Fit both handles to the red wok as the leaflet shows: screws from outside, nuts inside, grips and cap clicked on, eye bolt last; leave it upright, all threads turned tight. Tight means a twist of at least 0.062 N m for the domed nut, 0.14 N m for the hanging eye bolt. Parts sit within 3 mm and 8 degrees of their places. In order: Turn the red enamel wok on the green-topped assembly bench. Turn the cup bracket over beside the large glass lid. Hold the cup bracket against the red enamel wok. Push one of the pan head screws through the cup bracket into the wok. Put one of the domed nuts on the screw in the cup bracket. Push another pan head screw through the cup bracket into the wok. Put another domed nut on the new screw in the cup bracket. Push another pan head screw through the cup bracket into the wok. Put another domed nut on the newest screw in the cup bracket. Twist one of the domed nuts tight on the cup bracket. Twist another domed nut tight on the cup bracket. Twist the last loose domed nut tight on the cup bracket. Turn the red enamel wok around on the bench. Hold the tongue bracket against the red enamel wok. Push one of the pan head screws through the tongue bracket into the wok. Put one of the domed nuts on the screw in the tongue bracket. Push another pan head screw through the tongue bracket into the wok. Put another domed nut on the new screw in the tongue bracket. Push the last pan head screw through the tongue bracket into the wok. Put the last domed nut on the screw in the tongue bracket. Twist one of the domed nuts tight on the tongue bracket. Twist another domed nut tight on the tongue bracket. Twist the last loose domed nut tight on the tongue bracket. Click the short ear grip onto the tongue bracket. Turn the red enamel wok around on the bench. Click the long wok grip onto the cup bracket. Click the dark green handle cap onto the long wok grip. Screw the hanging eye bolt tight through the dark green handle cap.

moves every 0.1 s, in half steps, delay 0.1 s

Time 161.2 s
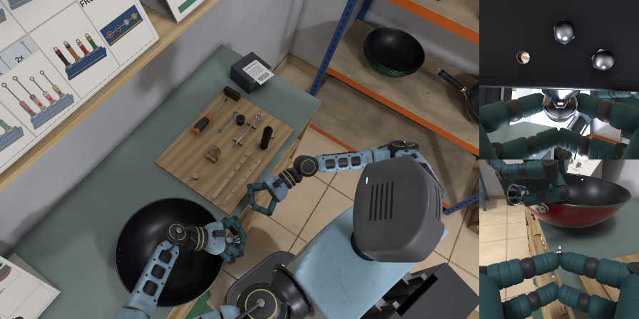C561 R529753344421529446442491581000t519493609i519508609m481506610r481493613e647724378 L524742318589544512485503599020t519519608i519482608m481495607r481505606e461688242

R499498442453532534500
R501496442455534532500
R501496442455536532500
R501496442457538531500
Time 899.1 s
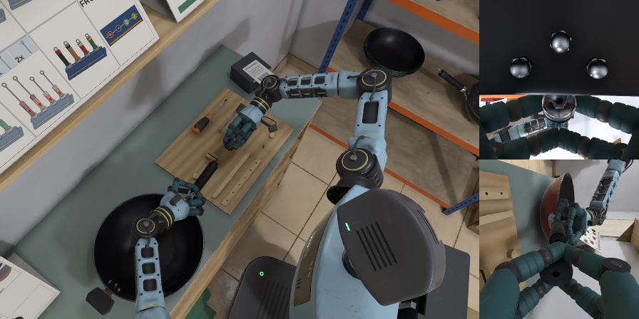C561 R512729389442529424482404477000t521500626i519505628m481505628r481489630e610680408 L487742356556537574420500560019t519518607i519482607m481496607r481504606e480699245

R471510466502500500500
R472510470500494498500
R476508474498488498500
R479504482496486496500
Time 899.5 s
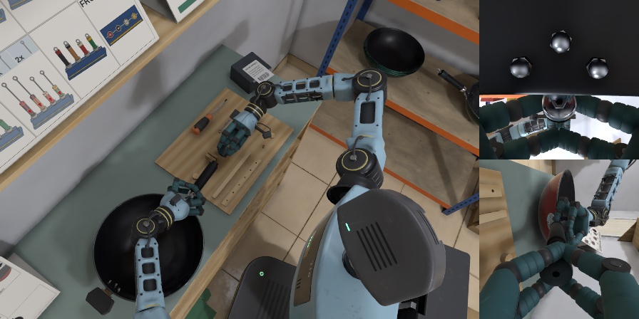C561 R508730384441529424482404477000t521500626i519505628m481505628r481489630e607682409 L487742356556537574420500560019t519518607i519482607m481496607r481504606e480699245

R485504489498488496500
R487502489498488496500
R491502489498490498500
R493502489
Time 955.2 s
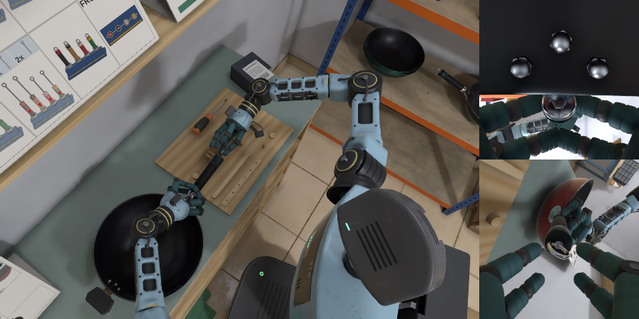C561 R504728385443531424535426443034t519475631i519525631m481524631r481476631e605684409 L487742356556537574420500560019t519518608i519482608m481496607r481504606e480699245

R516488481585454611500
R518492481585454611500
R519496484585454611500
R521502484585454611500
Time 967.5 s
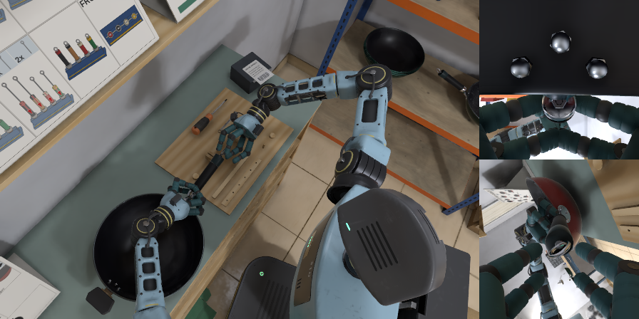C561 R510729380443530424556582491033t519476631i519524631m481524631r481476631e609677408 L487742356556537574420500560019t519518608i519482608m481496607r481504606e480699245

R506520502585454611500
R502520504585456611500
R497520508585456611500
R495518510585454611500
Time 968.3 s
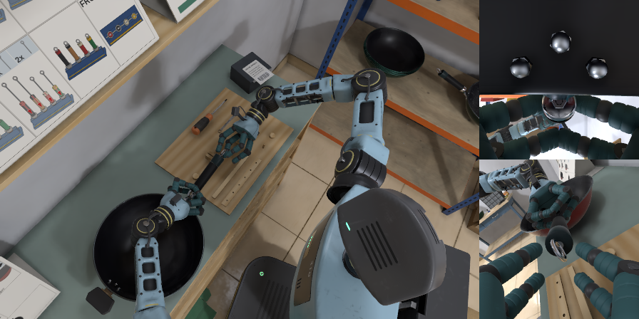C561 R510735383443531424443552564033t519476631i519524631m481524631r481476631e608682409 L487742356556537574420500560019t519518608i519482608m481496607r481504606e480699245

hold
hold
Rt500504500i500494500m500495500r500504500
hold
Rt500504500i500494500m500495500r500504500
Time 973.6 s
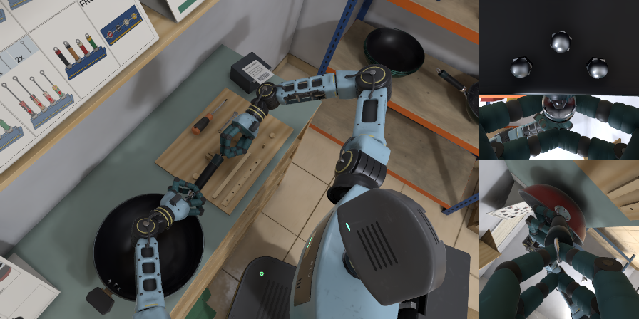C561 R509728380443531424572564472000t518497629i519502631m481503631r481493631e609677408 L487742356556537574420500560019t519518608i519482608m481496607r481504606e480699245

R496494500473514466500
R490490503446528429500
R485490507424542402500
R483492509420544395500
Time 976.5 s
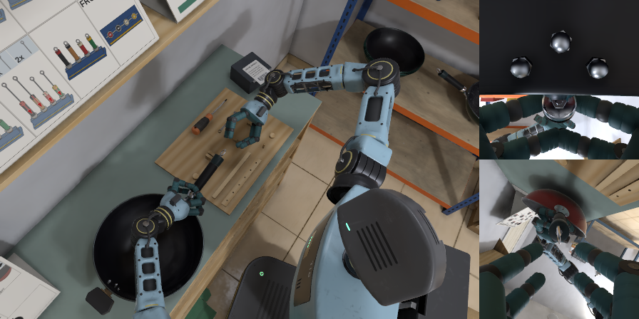C561 R516724390442531424577551462032t518476631i519524631m481524631r481476631e611670407 L487742356556537574420500560019t519518608i519482608m481496607r481504606e480699245

hold
R508494505
hold
hold
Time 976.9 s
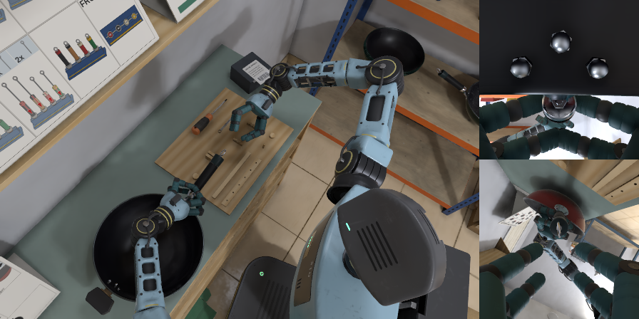C561 R519721395442531424577551462032t518476631i519524631m481524631r481476631e612667406 L487742356556537574420500560019t519518608i519482608m481496607r481504606e480699245

hold
Lt500490494i500515488m500512489r500488489
Lt500499500i500499500m500501500r500501500
Lt500502500i500498500m500498500r500502500
Lt500504500i500497500m500496500r500504500
Lt500508503i500494503m500485500r500515500
Lt500521512i500480513m500476507r500523508
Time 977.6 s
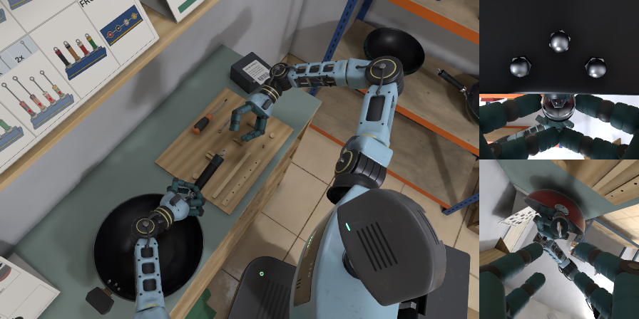C561 R519721395443531424577551462032t518476631i519524631m481524631r481476631e612667406 L487742356556537574420500560025t519520608i519479608m481493607r481507607e480699245

Lt500514510i500483512m500479508
Lt500504503i500494504m500486506r500514507
Li500502498m500493503
hold
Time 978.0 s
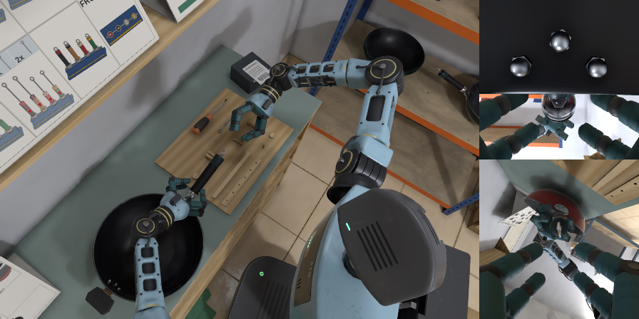C561 R519721395443531424577551462032t518476631i519524631m481524631r481476631e612668406 L487742356556537574420500560056t519536618i519464619m481471614r481528614e480699245

Li500502498
Lr500501500
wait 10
L498498494
L495494490
L489490481
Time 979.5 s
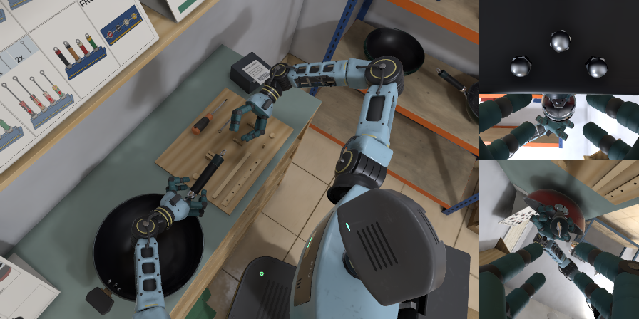C561 R520721395443531424577551462032t518476631i519524631m481524631r481476631e612668406 L487742356556537574420500560048t519532616i519468616m481468616r481532616e480699245

L484486475
L479478468
L477464462
L473442458
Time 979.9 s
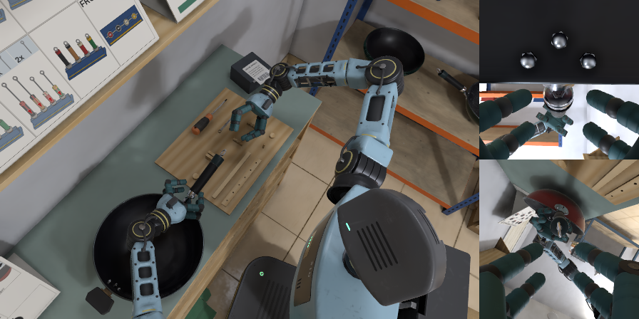C561 R520721395443531424577551462032t518476631i519524631m481524631r481476631e612668406 L485741353556538574420500560048t519532616i519468616m481468616r481532616e479698242

L472416456
L471396458
L477380464
L484384473
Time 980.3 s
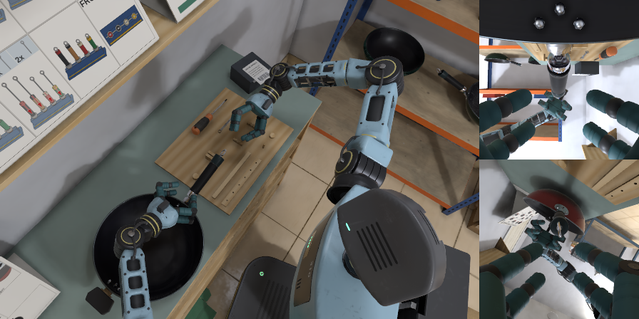C561 R519721395443531424577551462032t518476631i519524631m481524631r481476631e612668406 L480729346555538574420500560048t519532616i519468616m481468616r481532616e477692235

L489400481
L495430488
L498460494
L500480496
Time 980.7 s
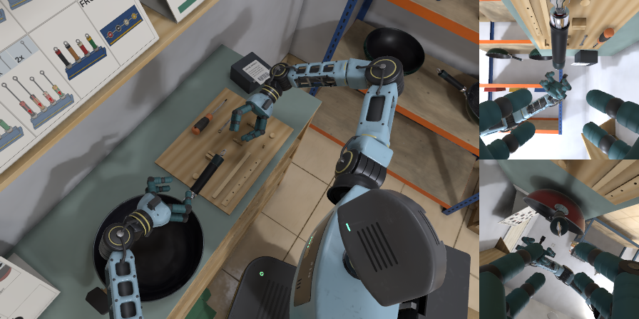C561 R520721395443531424577551462032t518476631i519524631m481524631r481476631e612668406 L477713343555538574420500560048t519532616i519468616m481468616r481532616e476684231

hold
hold
hold
hold
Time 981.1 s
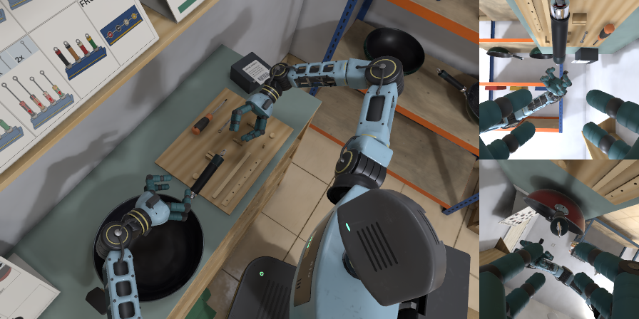C561 R519721395443531424577551462032t518476631i519524631m481524631r481476631e612668406 L477710343556538574420500560048t519532616i519468616m481468616r481532616e476683231

hold
hold
hold
hold
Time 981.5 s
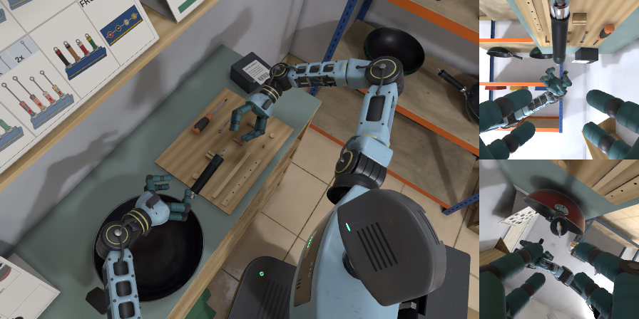C561 R519721395443531424577551462032t518476631i519524631m481524631r481476631e612668406 L477710343556537574420500560048t519532616i519468616m481468616r481532616e476683231

hold
hold
hold
hold
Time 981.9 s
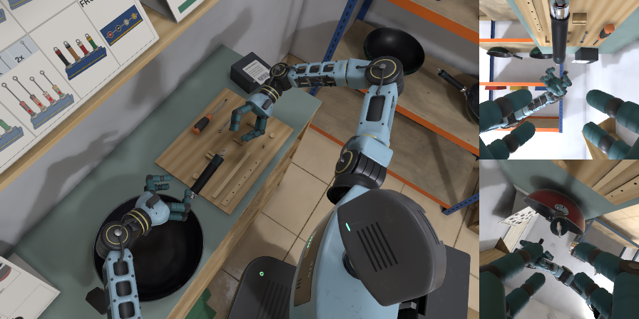C561 R519721395443531424577551462032t518476631i519524631m481524631r481476631e612668406 L477710343556537574420500560048t519532616i519468616m481468616r481532616e476683231

done
